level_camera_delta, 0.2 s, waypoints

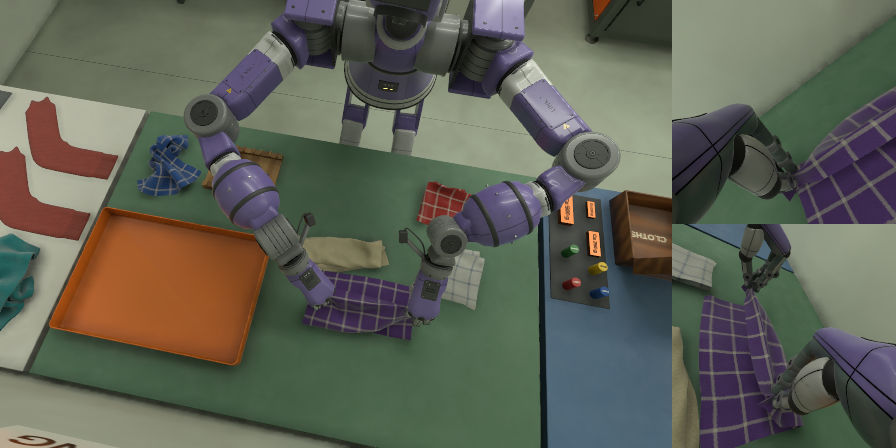R -20 890 189, 1 100 0, 67 -1 -74, 0, tips 14 42 125, 21 53 126, 4 47 125, -13 47 122. L 192 889 145, -3 99 -11, 23 11 97, 0, tips 15 -37 125, 22 -50 126, 4 -51 126, -13 -47 122. Base. Camera 971, 2 93 38, 100 -2 0

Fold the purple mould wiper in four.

R503510511500492500500t502511496i499493498m500497499 L502510510498500501500t501488496i499507497m500504498r500499500
